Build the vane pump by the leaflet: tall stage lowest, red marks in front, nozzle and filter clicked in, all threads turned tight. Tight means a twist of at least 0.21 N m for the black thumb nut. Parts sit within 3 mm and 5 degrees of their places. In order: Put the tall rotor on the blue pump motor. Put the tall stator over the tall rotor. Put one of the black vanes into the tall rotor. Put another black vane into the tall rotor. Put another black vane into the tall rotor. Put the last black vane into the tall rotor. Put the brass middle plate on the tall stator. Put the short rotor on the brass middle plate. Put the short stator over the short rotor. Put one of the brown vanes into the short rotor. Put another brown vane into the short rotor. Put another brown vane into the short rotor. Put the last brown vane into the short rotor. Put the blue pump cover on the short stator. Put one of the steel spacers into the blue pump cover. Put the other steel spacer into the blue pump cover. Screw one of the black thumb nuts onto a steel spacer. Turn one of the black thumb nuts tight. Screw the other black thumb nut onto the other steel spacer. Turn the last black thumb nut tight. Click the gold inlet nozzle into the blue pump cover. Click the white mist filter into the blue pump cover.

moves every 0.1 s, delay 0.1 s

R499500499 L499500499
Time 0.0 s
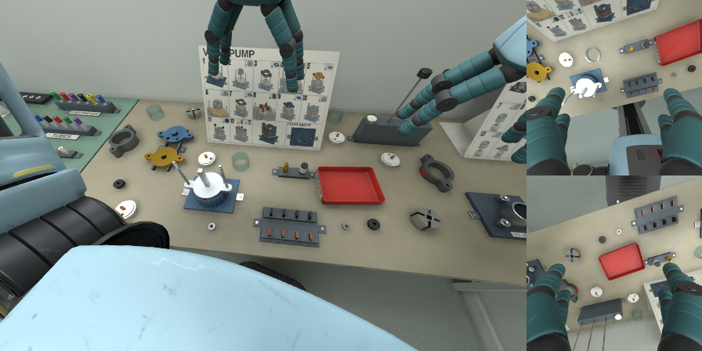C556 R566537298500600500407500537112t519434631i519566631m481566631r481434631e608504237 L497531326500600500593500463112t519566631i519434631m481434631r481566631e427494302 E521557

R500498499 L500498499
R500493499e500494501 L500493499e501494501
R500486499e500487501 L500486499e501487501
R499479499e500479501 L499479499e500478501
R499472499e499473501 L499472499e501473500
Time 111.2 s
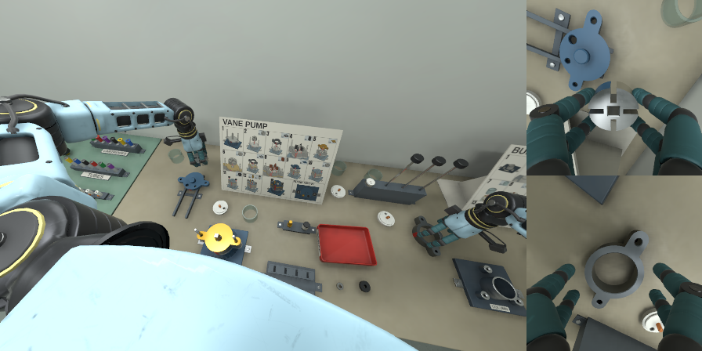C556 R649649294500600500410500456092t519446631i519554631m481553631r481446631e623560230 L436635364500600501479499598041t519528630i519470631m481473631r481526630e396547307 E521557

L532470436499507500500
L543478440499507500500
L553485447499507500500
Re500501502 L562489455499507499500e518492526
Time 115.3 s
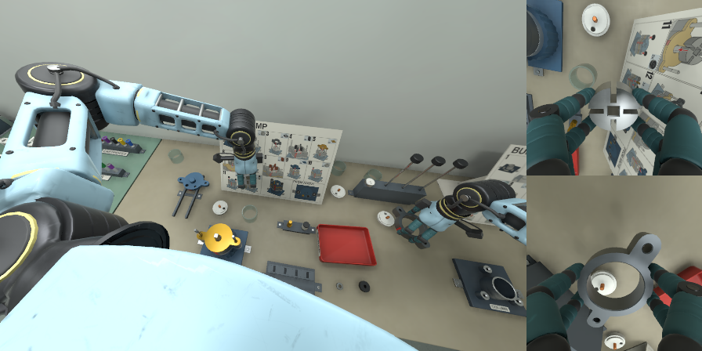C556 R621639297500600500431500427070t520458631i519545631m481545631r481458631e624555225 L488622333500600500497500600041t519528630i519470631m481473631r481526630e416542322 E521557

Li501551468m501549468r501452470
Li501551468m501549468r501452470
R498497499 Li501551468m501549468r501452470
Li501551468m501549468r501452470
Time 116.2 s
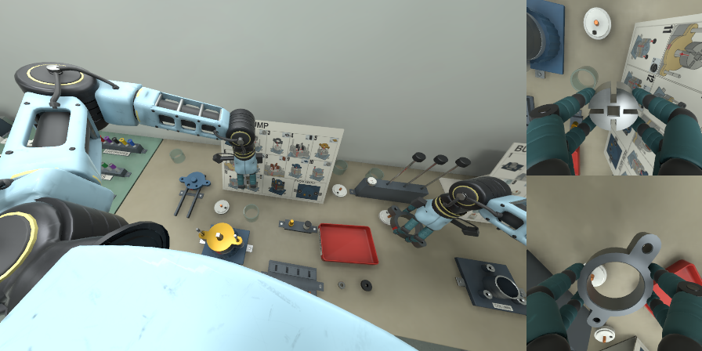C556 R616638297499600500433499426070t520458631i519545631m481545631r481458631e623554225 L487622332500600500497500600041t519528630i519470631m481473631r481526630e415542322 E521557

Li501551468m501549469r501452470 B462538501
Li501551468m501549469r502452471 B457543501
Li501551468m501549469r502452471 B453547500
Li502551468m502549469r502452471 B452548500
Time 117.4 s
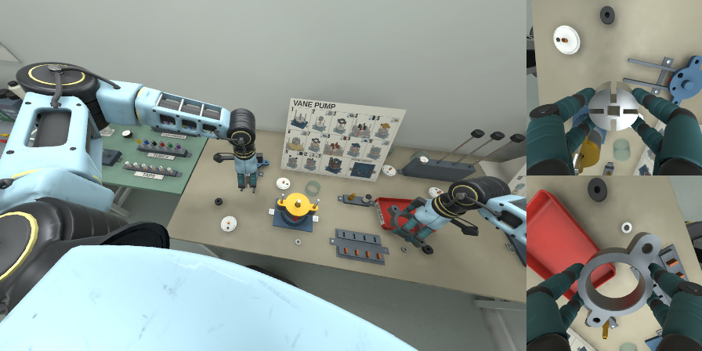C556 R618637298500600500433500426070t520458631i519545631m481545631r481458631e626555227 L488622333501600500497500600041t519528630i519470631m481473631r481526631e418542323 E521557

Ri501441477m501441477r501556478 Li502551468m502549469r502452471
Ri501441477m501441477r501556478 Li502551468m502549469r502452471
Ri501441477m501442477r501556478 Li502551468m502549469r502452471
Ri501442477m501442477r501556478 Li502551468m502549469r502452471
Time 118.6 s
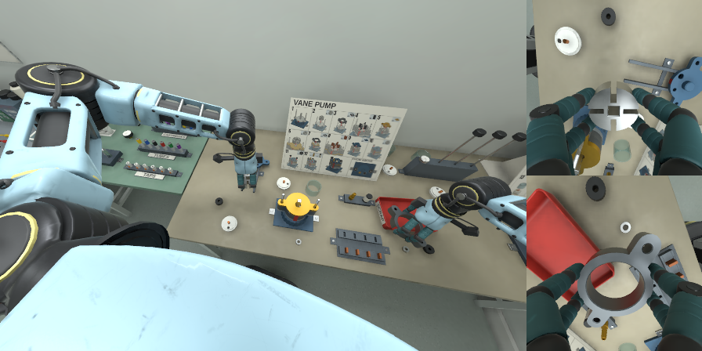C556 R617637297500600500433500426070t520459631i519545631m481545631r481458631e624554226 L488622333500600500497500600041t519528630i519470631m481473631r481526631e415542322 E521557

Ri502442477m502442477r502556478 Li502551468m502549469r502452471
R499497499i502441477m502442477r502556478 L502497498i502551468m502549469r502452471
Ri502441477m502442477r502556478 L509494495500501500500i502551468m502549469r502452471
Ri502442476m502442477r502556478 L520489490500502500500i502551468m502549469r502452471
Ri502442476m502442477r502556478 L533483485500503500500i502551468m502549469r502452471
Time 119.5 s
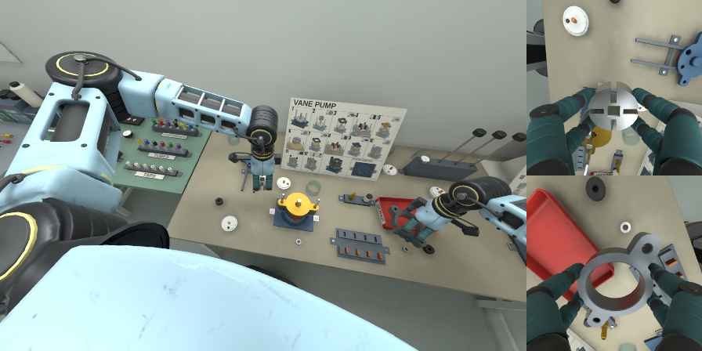C556 R617637297500600500433500426070t520458631i519545631m481545631r481458631e624554225 L502616327500600500502500600041t519528630i519470631m481473631r481526630e426540326 E521557

Ri502442477m502442477r502556478 L560476473499508499500i502551467m502549469r502453471e559491507
Ri502442477m502442477r502556478 L561482472499508499500i502551467m502549469r502453471e563493503
Ri502442477m502442477r502556478 L555496474499508499500i502551467m502549469r502453471
Ri502442477m502442477r502556478 L543517479499507499500i502551467m502549469r502452471
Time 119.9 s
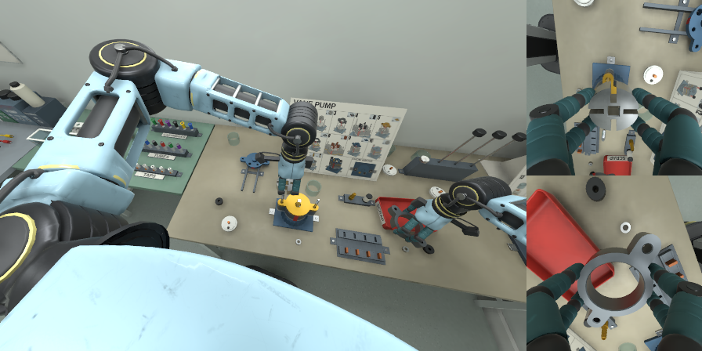C556 R617637297500600500433500426070t520458631i519545631m481545631r481458631e624554226 L520609319500600499510501599041t519528630i519471631m481473631r481526630e444537329 E521557

Ri502442477m502442477r502556478 L529532486500506499500i502551467m502549469r502452471
Ri502442477m502442477r502556478 L515537492i502551467m502549469r502452471
Ri502442477m502442477r502556478 L505531496500503499500i502551467m502549469r502452471
Ri502442477m502442477r502556478 L500519498i502551467m502549469r502452471
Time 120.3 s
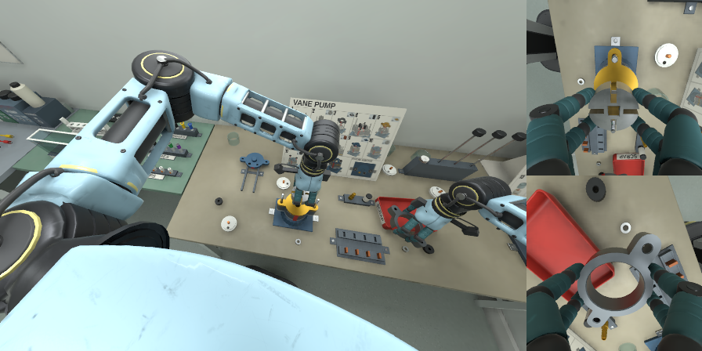C556 R617637297500600500433500426070t520458631i519545631m481545631r481458631e623554226 L530618315500600499516501599041t519528630i519471631m481473631r481526631e456541329 E521557

Ri502442477m502442477r502556478 Li502551467m502549469r503452471
Ri502442477m502442477r502556478 Li502551467m502549469r503452471
Ri502442477m502442477r503556478 Li502551467m502549469r503452471
Ri503442477m503442477r503556478 Li502551467m503549469r503453471
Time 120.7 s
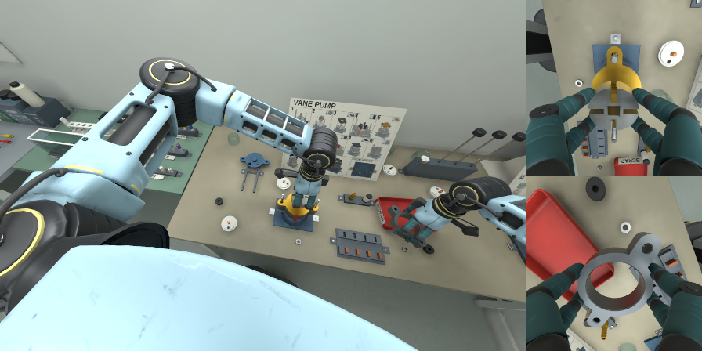C556 R617637297500600500433500426070t520458631i519545631m481545631r481458631e623554226 L530622315500600498517502598041t519528630i519471631m481473631r481526631e458544329 E521557

Ri503442477m503442477r503556478 Li502551467m503549469r503453471
Ri503442477m503442477r503556478 Li502551467m503549469r503452471
Ri503442477m503442477r503556478 Li502551467m503549469r503452471
Ri503442477m503442477r503556478 L497499499i503551467m503549469r503453471
Ri503442477m503442477r503556478 Li503551467m503549469r503453471
Ri503442477m503442477r503556478 Li503551467m503549469r503453471
Ri503442477m503442477r503556478 Li503551467m503549469r503453471
Ri503442477m503442477r503556478 Li503551467m503549469r503453471
Ri503442477m503442477r503556478 Li503551467m503549469r503453471
Ri503442477m503442477r503556478 Li503551467m503549469r503453471
Ri503442477m503442477r503556478 Li503551467m503549469r503453471
Ri503442477m503442477r503556478 L499500500i503551467m503549469r503453471
Ri503442477m503442477r503556478 L499502500501500500500i503551467m503549469r503453471
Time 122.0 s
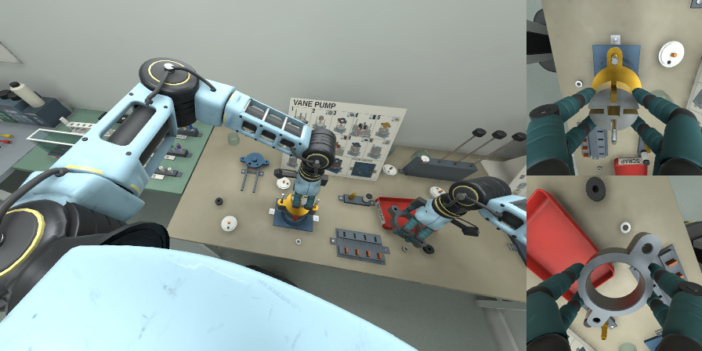C556 R617637297500600500433500426070t520458631i519545631m481545631r481458631e623554226 L530622315500600498517502598041t519528630i519471631m481473631r481526630e458544329 E521557

Ri503442477m503442477r503556478 L499504500i503551467m503549469r503453471
Ri503442477m503442477r503556478 L499505499i503551467m503549469r503453471
Ri503442477m503442477r503556478 L498506499i503551467m503549469r503453471
Ri503442477m503442477r503556478 L498507499i503551467m503549469r503453471
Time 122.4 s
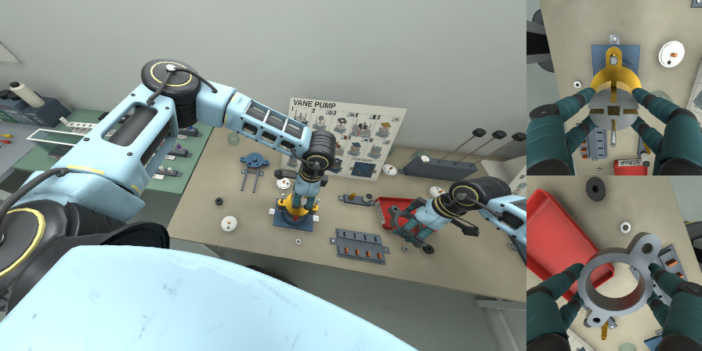C556 R617637297500600500433500426070t520458631i519545631m481545631r481458631e623554226 L530623315500600499517501598041t519528630i519471631m481473631r481526630e458544329 E521557

Ri503442477m503442477r503556478 L498509499i503551467m503549469r503453471
Ri503442477m503442477r503556478 L498510499i503551467m503549469r503453471
Ri503442477m503442477r503556478 L498513499i503551467m503549469r503453471
Ri503442477m503442477r503556478 L498514500i503551467m503549469r503453471
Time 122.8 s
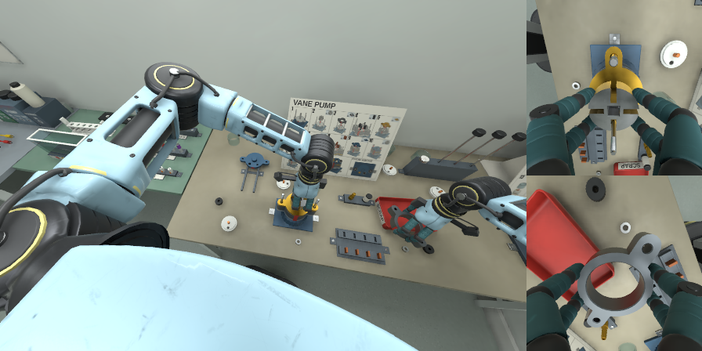C556 R617637297500600500433500426070t520458631i519545631m481545631r481458631e623554226 L530626315500600499517501598041t519528630i519471631m481473631r481526630e458546329 E521557

Ri503442477m503442477r503556478 L498513500i503551467m503549469r503453471
Ri503442477m503442477r503556478 L498510499i503551467m503549469r503453471
Ri503442477m503442477r504556478 L498507499i503551467m503549469r503453471
Ri503442477m503442477r504556478 Li503551467m503549469r503453471
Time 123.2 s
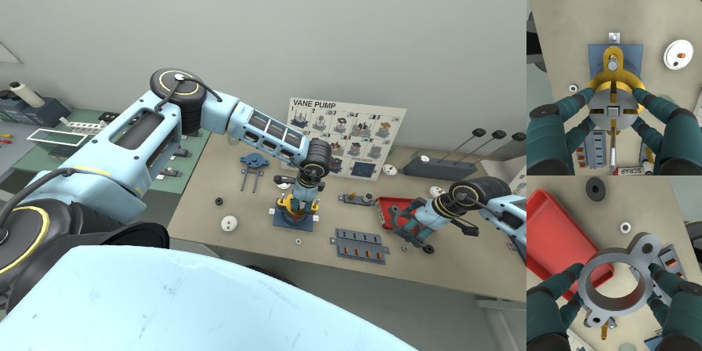C556 R617637297500600500433500426070t520458631i519545631m481545631r481458631e623554226 L530630315500600499517501598041t519528630i519471631m481473631r481526630e459548329 E521557

Ri504442477m504442477r504556478 Li503551467m503549469r503453471
Ri504442477m504442477r504556478 Li503551467m503549469r503453471
Ri504442477m504442477r504556478 Li503551466m503549469r503453471
Ri504442477m504442477r504556478 Li503551466m503549469r503453471
R497497499i504442477m504442477r504556478 L498499499t499473490i502544476m502542478r502460479
R491493501500498500500i504442477m504442477r504556478 Lt499489498i501519495m501518495r501483495
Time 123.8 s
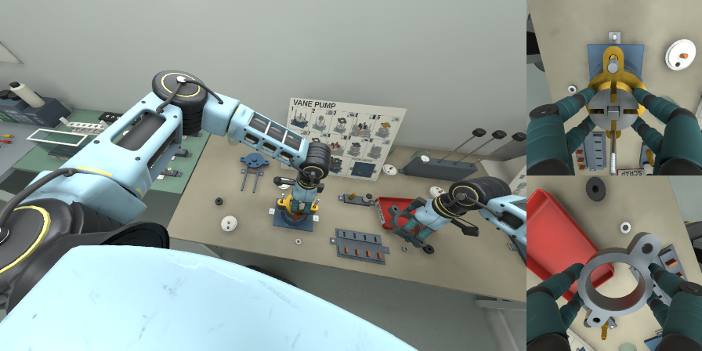C556 R617637297500600500433500426070t520458631i519545631m481545631r481458631e623554226 L530632315500600499517501598041t519528630i519471631m481473631r481526630e459549328 E521557

R482488503500496500500i504442477m504442477r504556478 Lt500501500i500499500m500499500r500501500
R467479506500491500500i504442477m504442477r504556478 Lt500503500i500497500m500497500r500503500
R454471509500487500500i504442477m504442477r504556478 L498498500t500504500i500495500m500496500r500504500
R443465511500482500500i504442477m504442477r504556478 L498491500t500516500i500485500m500484500r500518500
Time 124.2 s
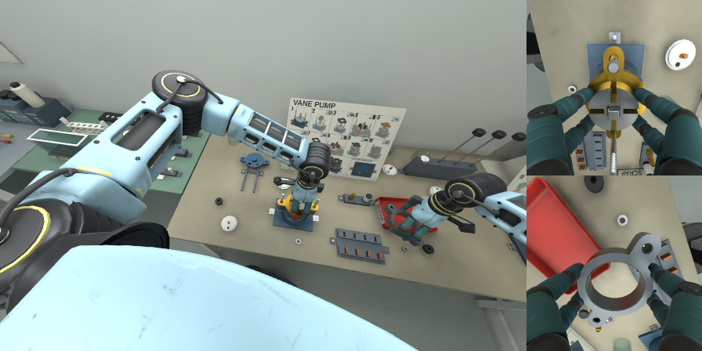C556 R612634298500600500437500422070t520458631i519545631m481545631r481458631e623554226 L530632315500600499517501599047t519531630i519468631m481470631r481529631e459549329 E521557

R438462512500478500500i504442477m504442477r504556478 L498480500t499527500i500475499m500473499r500528499
R436462512500476500500i504442477m504442477r504556478 L496466503t499519500i500482500m500477499r500522500
R437462511500474500500i504442477m504442477r504556478 L493454507t499509500i500491500m500488500r500512500
R437464511500474500500i504442477m504442477r504556478e491490535 L483452520m500498500r500502500
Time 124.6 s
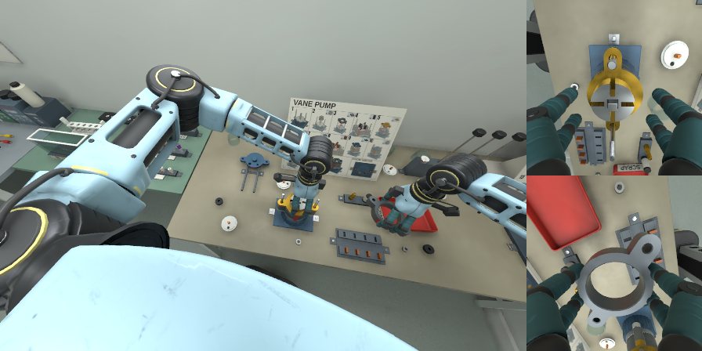C556 R594624302500600500456500410070t520459631i519545631m481545631r481458631e623553232 L530626315500600499517501599089t518553631i519448631m481447631r481552631e459547329 E521557

R437468511500474500500i504442477m504442477r504556478 L473457534e467476502
R436473512500474500500i504442477m504442477r504556478 L463471547t500499500e459483501
R435478513500474501500i504442477m504442477r504556478 L457484556e457491500
R433484513500473501500i504442477m504442477r504556478 L455498559
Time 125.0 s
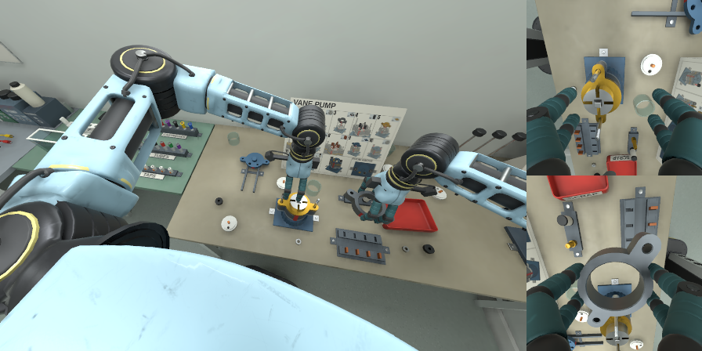C556 R576614306500600500481500402070t520458631i519545631m481545631r481458631e620550243 L523613326500600499517501598089t518552631i519448631m481447631r481552631e450539330 E521557

R432489513500474501500i504442477m504442477r504556478 L455508560501500500500
R429493513500474500500i504442477m504442477r504556478 L456519559
R427496513500475500500i504442477m504442477r504556478 L457527557
R427499513500476500500i504442477m504442477r504556478 L458534554
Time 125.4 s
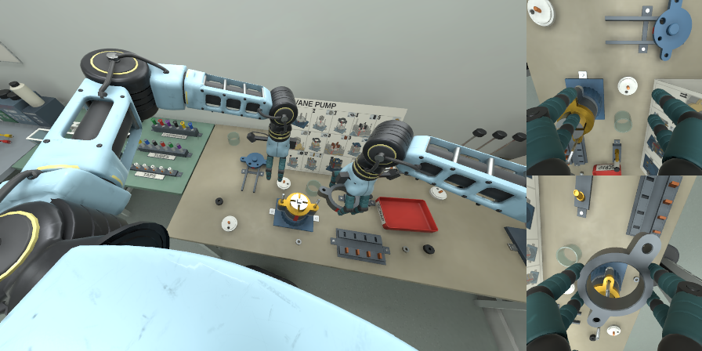C556 R555612310500600499509499400070t520458631i519544631m481545631r481458631e613549257 L510616344501600499517501598088t518552631i519448631m481447631r481552631e438540329 E521557

R429501513500478501500i504442477m504442477r504556478 L460539552
R441506510500483501500t498539490i504442477m504442477r505556478 L462541550
R455509507501487501500i504442477m504442477r505556478 L464542547
R473508504i505442477m505442477r505556478 L469536540
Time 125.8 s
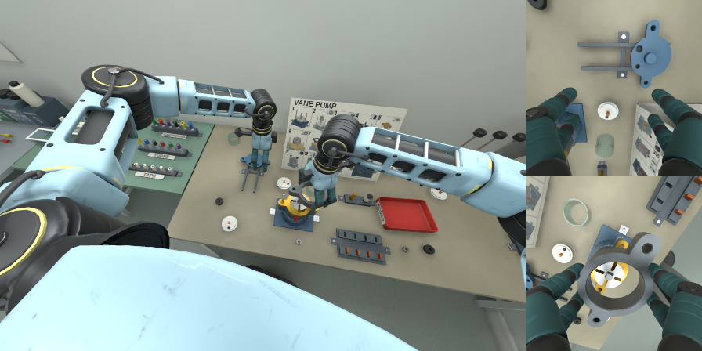C556 R535613314500600499531499405070t519458631i519544631m481545631r481458631e600551271 L498627360501600499517501598088t518552631i519448631m481447631r481552631e433546328 E521557

Ri505442477m505442477r505556478 L476529531
Ri505442477m505442477r505556478 L485518520
R499499498i505442477m505442477r505556478
Ri505442477m505442477r505556478
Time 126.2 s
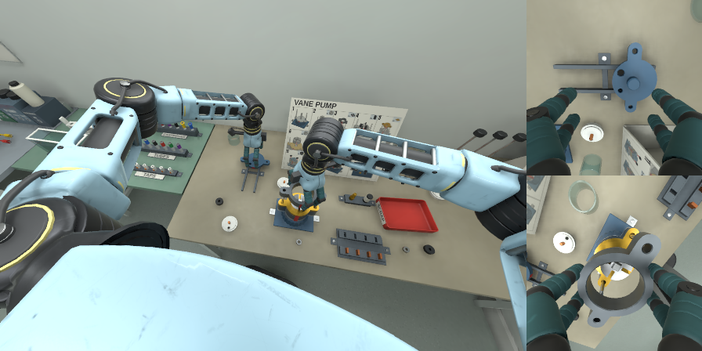C556 R530615315500600500535500406070t519458631i519544631m481545631r481458631e594552274 L491636370501600499517501598088t518552631i519448631m481447631r481552631e433551328 E521557

Ri505442477m505442477r505556478
Ri505442477m505442477r505556478
Ri505442477m505442477r505556478
Ri505442477m505442477r505556478
Ri505442477m505442477r505556478
Ri505442477m505442477r505556478 L501499498
R502498498i505442477m505442477r505556478 L503498498
Ri505442477m505442477r505556478
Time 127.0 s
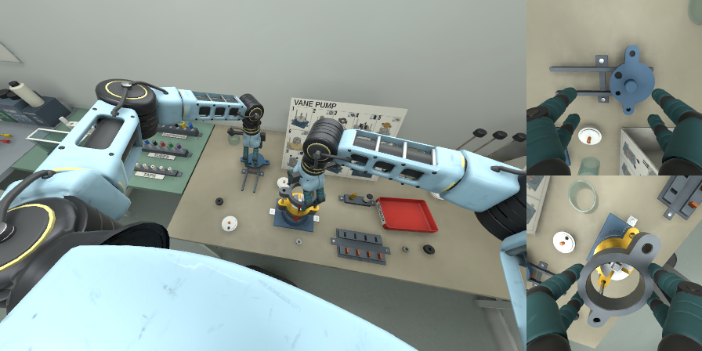C556 R530615315500600500535500406070t519458631i519544631m481545631r481458631e594552274 L491637371500600500517500598088t518552631i519448631m481447631r481552631e433552328 E521557

Ri505442477m505442477r505556478
Ri505442477m505442477r505556478
Ri505442477m505442477r505556478
Ri505442477m505442477r505556478 L500499498
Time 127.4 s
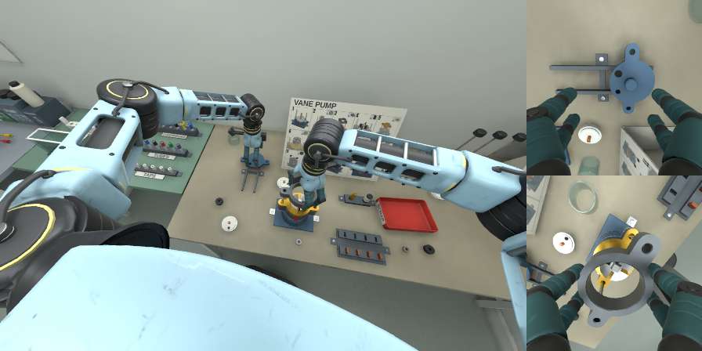C556 R531615315500600500535500406070t519458631i519544631m481545631r481458631e595552274 L491637370500600500517500598088t518552631i519448631m481447631r481552631e434552328 E521557

Ri505442477m505442477r505556478
Ri505442477m505442477r505556478
R500500499i505442477m505442477r505556478
R500503500i505442477m505442477r505556478
R499505499i505442477m505442477r505556478
R500505499i505442477m505442477r505556478
R500506499i505442477m505442477r505556478
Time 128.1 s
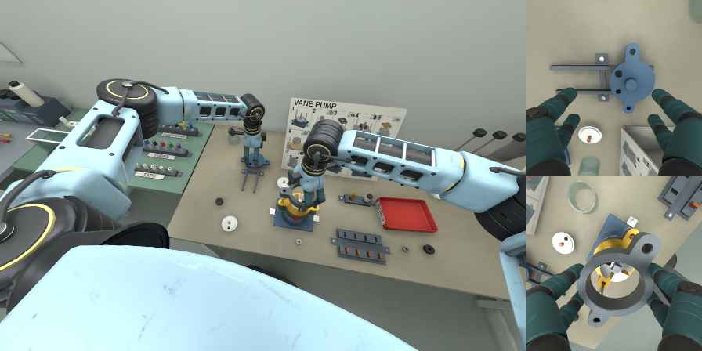C556 R530616316500600500535500406070t519458631i519544631m481545631r481458631e594553274 L491637370500600500517500598088t518552631i519448631m481447631r481552631e434552328 E521557

R500506499i505442477m505442477r505556478
R500508498i505442477m505442477r505556478
R500510498i505442477m505442477r505556478
R500512498i505442477m505442477r505556478
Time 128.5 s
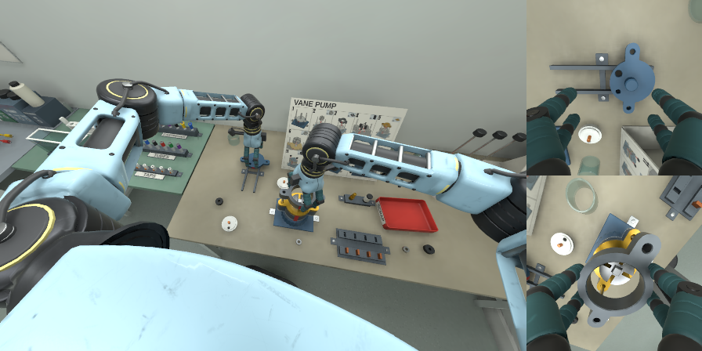C556 R530619316500600500535500406070t519458631i519545631m481545631r481458631e594554274 L491637370500600500517500598088t518552631i519448631m481447631r481552631e434552328 E521557

R500515498i505442477m505442477r505556478
R500519498i505442477m505442477r505556478
R500521498i505442477m505442477r505556478
R499521498i505442477m505442477r505555478
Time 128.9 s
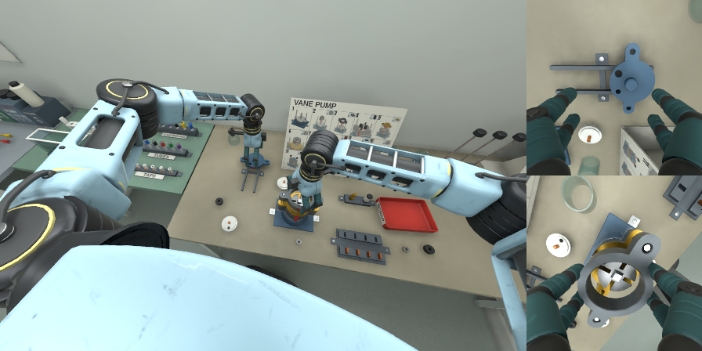C556 R531624316500600500535500406070t519458631i519545631m481545631r481458631e594556274 L491637370500600500517500598088t518552631i519448631m481447631r481552631e434552328 E521557

R499518498i505442477m505442477r505556478
R499513498i505442477m505442477r505556478
R500509498i505442477m505442477r505556478
R500505498i505442477m505442477r505555478
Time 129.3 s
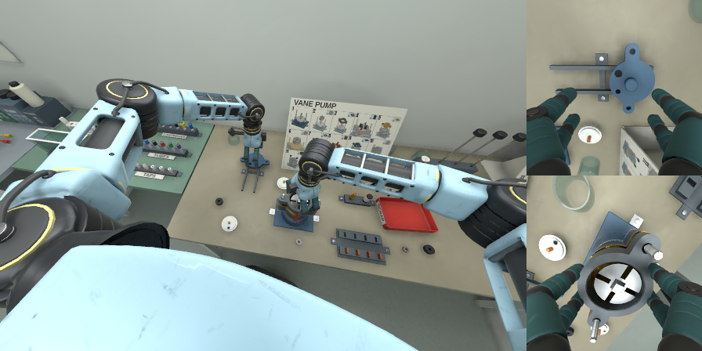C556 R530630316500600500535500406070t519458631i519545631m481545631r481458631e593559274 L491637370500600500517500598088t518552631i519448631m481447631r481552631e434552328 E521557

Ri505442477m505442477r505556478
Ri505442477m505442477r505556478
Ri505442477m505442477r505556478
Ri505442477m505442477r505556478
Ri505442477m505442477r505556478
R499500498t499530494i503454487m503454487r503544487
Rt499510499i502483499m502483499r502516499
Rt500499500i500501500m500501500r500499500
Rt500497500i500503500m500503500r500497500
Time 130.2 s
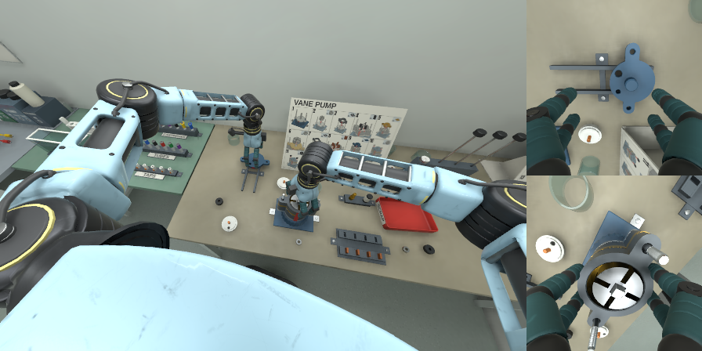C556 R530632316500600500535500406072t519457631i519545631m481546631r481457631e593560274 L491637370500600500517500598088t518552631i519448631m481447631r481552631e434552328 E521557

Rt500496500i500505500m500505500r500495500
Rt500488500i500511500m500511500r500489500
Rt500488500i500511500
R501499499t500492500i500505500m500504500r500494500
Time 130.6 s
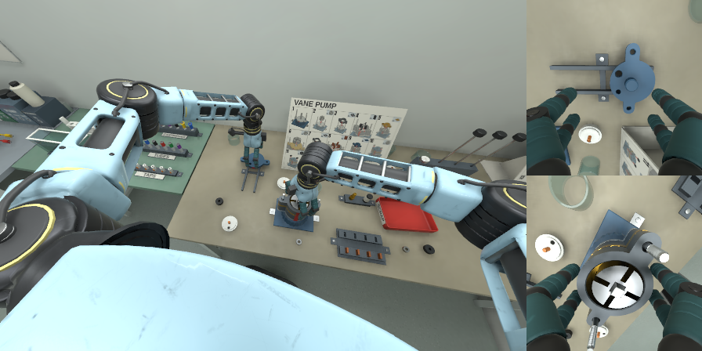C556 R530632315500600500535500406087t519449631i519553631m481553631r481450631e593560274 L491637371500600500517500598088t518552631i519448631m481447631r481552631e434552328 E521557

Rt500499500i500499500
Rm500498500
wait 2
R500498499
R500492499
R500484499
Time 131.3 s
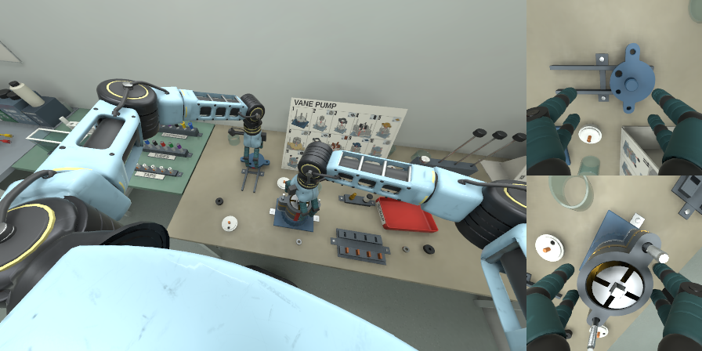C556 R530632316500600500535500406093t519445631i519554631m481554631r481446631e593560274 L491637371500600500517500598088t518552631i519448631m481447631r481552631e434552328 E521557

R501480499
R501480499
R501485499
hold
